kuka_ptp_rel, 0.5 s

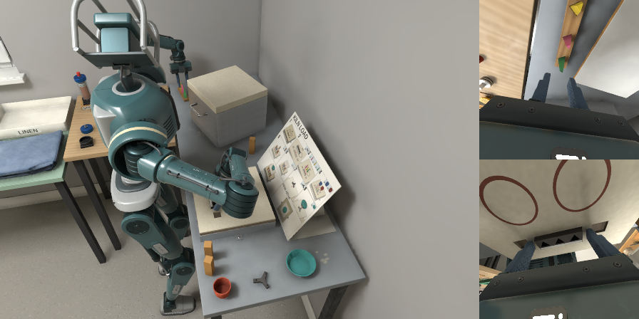R joints 85 41 -113 121 -82 74 -104, 256 -142 74, -41 -1 -91, 1 -100 0, 101. L joints 54 104 -87 72 122 -68 -122, 214 667 100, 3 -21 -98, 99 17 0, 34. Torso joints 477. Base. Camera 176 -957 1038, 16 71 -69, 98 -21 0

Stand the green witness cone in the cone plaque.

R: PTP_REL {A1 4.24, A2 7.15, A3 2.21, A4 0.30, A5 2.95, A6 3.75, A7 -3.22}
R: GRIP(96.5)
L: PTP_REL {A1 -1.26, A2 -5.21, A3 -6.47, A4 -5.43, A5 4.99, A6 5.98, A7 -3.64}
